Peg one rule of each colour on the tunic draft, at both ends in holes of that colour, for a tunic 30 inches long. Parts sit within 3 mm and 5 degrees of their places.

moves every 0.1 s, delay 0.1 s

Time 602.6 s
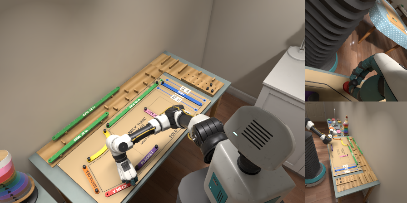C548 R471802393502600497551496414007t515536624i523558625m506557624r490543556l478542550e526743445

R500510500500500500500
R501509500
R501507500
hold
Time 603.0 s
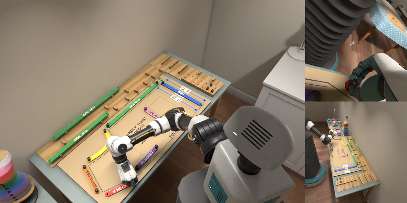C548 R471804393502600496552496414007t515536624i523558625m506557624r490543556l478542550e527745443

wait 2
R501501500t501508498i499495499m500497499
R501498499t499500500i500499500m500499500
R500489499t500498500i500502500m500502500
R499481500t500496500i500504500m500504500
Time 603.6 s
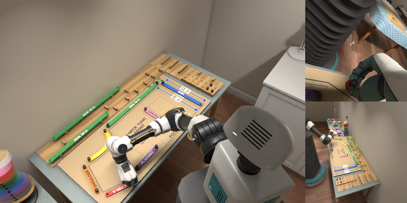C548 R471805393502600497552496414008t514535624i523559625m506557625r490543556l478542550e527746443

R495482502i500504500m500504500
R491491504m500503500
R490497504t501498500i500502500m500503500r500498503l500499501
R492499503m500503500r500498506l500498505
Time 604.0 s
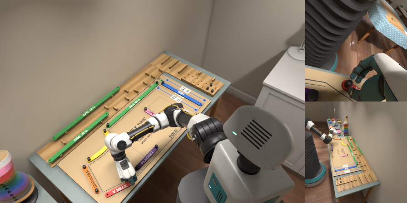C548 R470799394502600497551496414016t514531624i524563625m506562625r490543556l478542550e524741446

Rt501498500r500498506l500498504
R499500500i500501500r500500503l501499506
Rr500500502
Rr500500502l501500504
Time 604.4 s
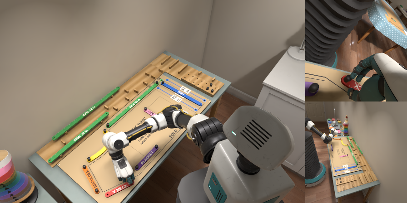C548 R467799395502600497551496414020t515529624i523564625m506564625r490540562l478540555e523742445

Rr500499503l500500502
Rr500500502
Rr500500502
Rl500500501
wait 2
R501500500
R502501500
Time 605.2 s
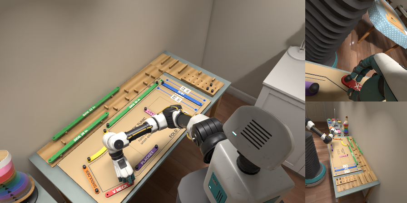C548 R467800395502600497551496414020t515529624i524564625m506565625r490540566l478539560e523742445

R501503501
R500503500
R500504500
R500505501
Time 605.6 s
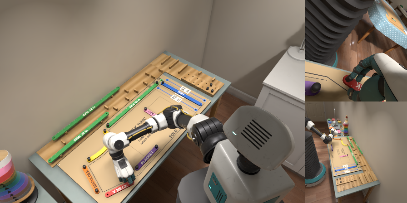C548 R468801396502600497552496414020t515529624i524564625m506565625r490540566l478539560e524743445

R499507502i500501501
R499508502
R499508502i501502501
hold
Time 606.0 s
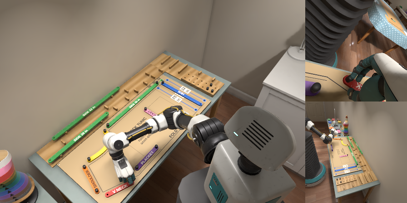C548 R468801396503600496552495414020t515529624i523563624m506565625r490540566l478539560e523743444

R499508502502501501500i501503502
hold
Ri500503502
hold
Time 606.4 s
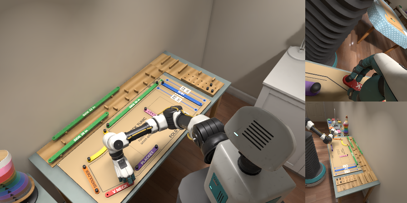C548 R468801396503600496551495414020t515529624i524564625m506565625r490540566l478539560e523743444

R500503502i500504502
R499493502i501504502
R500483504501499501500
R501472507500498501500i501500500
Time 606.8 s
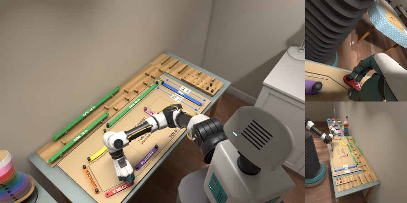C548 R467799397503600497551496414022t515529624i524567627m506565625r490540566l478539560e523742445

R503472516500495501500i500498499
R504481526500490501500
R504491529500488500500
R503496524500490499500
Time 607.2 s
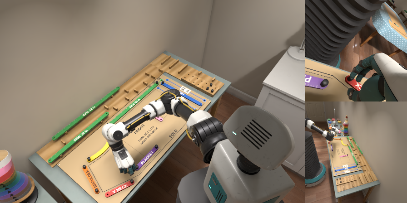C548 R468791405501600497559497419021t515529624i524565626m506565625r490540566l478539560e520727454

R502498515500494500500
R501499507501497500500
R501499501
hold
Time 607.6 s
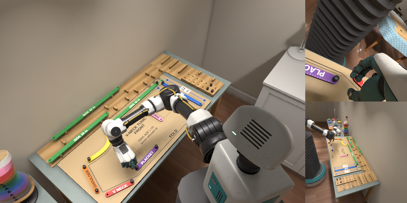C548 R469791410502600497565497424021t515529624i524565626m506565625r490540566l478539560e519722456

hold
hold
B498497497
B496494494
B494491490
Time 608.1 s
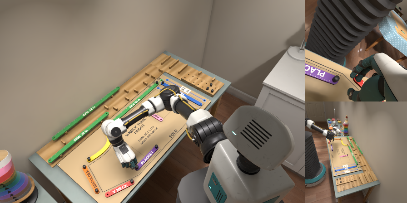C548 R469791411502600498565497424021t515529624i524565626m506565625r490540566l478539560e520722457

B491488487
B489485484
B487483482
B486480478
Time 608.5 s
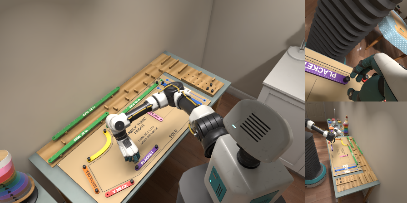C548 R473791420502600498562497422021t515529624i524565626m506565625r490540566l478539560e526722464

B484478476
B482475473
B480473471
B479471468
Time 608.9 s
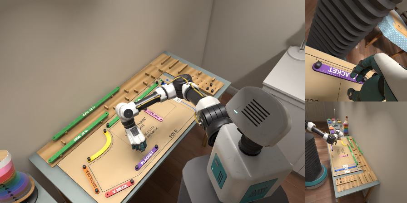C548 R482791437502600497556497417021t515529624i524565626m506565625r490540566l478539560e537722477

B477470467
B476468465
B475467463
B475466462
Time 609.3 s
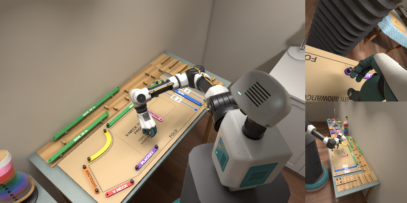C548 R496791460502600497548497412021t515529624i524565626m506565625r490540566l478539560e555722495

B474465461
B473465461
B472464461
B473464461
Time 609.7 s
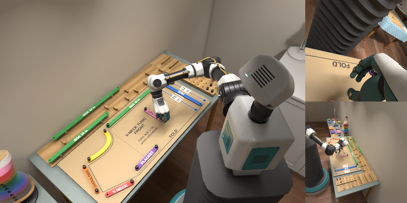C548 R516791485502600497538497407021t515529624i524565626m506565625r490540566l478539560e578722512

B473465460
B474466461
B474466462
B475466463
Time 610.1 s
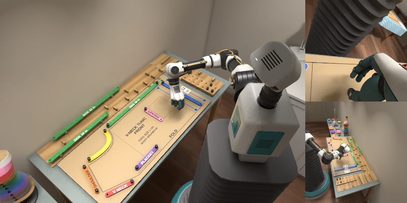C548 R539791508501600497527497404021t515529624i524565626m506565625r490540566l478539560e604722528

B476467464
B477469466
B478471468
B479472470
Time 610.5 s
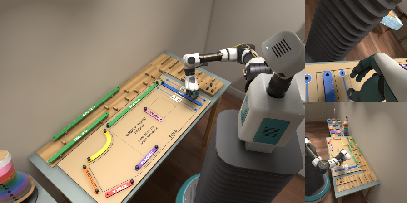C548 R562791526501600497516497401021t515529624i524565626m506565625r490540566l478539560e629722539

B481474471
B483476474
B485479477
B486481480
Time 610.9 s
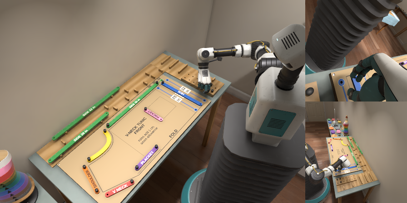C548 R581791539500600497508497400021t515529624i524565626m506565625r490540566l478539560e649722546

B489485483
B491487486
B493490489
B495493492
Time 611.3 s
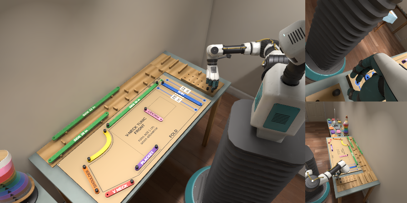C548 R594791546500600497502497400021t515529624i524565626m506565625r490540566l478539560e662722550

B497496495
hold
hold
hold
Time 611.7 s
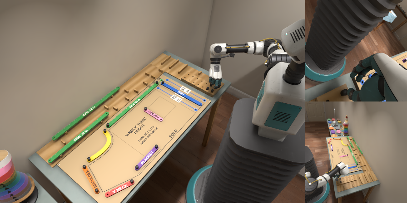C548 R598791548500600497501497400021t515529624i524565626m506565625r490540566l478539560e666722551

hold
hold
hold
R498507501
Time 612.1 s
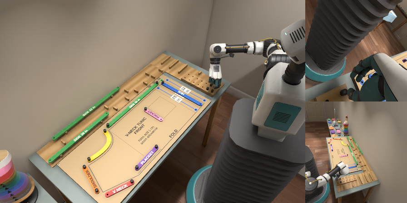C548 R598791548500600497501497400021t515529624i524565626m506565625r490540566l478539560e666722551

R496516503
R495524503
R495525503
R496523501
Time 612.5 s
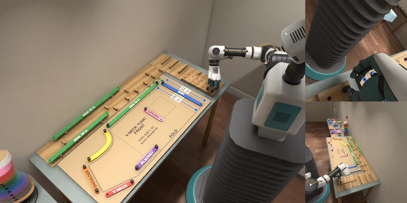C548 R597796549500600496501496400021t515529624i524565626m506565625r490540566l478539560e664732547

R498517500
R500509499
hold
hold
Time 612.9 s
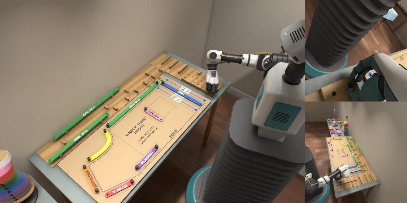C548 R596804550500600496501496400021t515529624i524565626m506565625r490540566l478539560e661741542

hold
Rt500503500i500493499m500496500
hold
Rt500503501
Rt500503500i499497500m500496500
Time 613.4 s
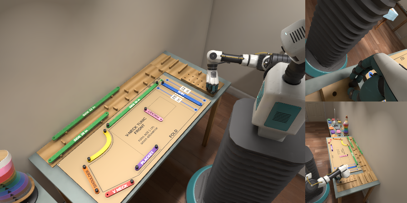C548 R596804550500600497501497400015t515531624i524560625m506562625r490540566l478539560e661741542

Rt500504500m500496500
Rt500501499i499500500m500501500
Rt500505498i500499499m500499499r500500499l501500499
Rt500509497i499496498m500497498r500500497l501500497
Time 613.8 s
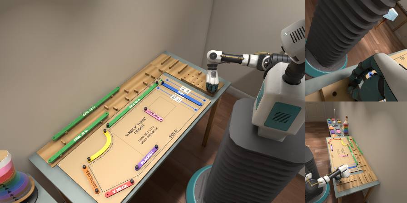C548 R596804550500600497501497400011t515533624i523558625m506559625r490540566l478539560e661741542

hold
Rt500506499i500497500r500500497
Rr500500497l500500498
Ri500497499l500500498
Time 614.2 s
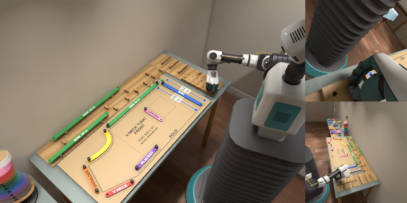C548 R596804550500600497501497400009t515535624i523558625m506560625r490540563l479539557e661741542

R499497499m500496499r500500497l500500498
R499488500i499497499r500500497l501501498
R499477499
R498469497t501507498r500501498l500501498
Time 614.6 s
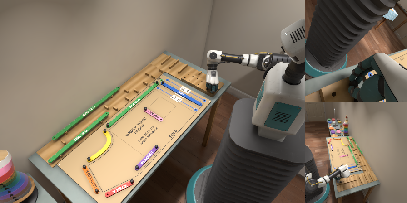C548 R596803550500600497501497400009t515535624i524557625m506559625r490540560l479540555e661740542

R494467492500501500500
R484475480500507500500
R473486467499512500500r499501499l500501498
R465495458499516500500
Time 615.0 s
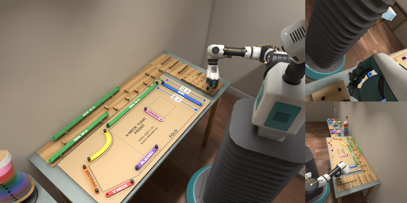C548 R593792547500600497498497400009t515535624i524557625m506559625r491541558l479541553e663730548

R462498455500517501500
R464499457500516500500r500502499
R469501462500514500500
R478506474500510500500
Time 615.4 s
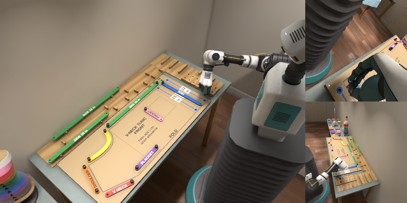C548 R579791530500600497476497403009t515535624i524557625m506559625r490542557l478542551e659744539

R487511485
R495509494500502501500
hold
hold
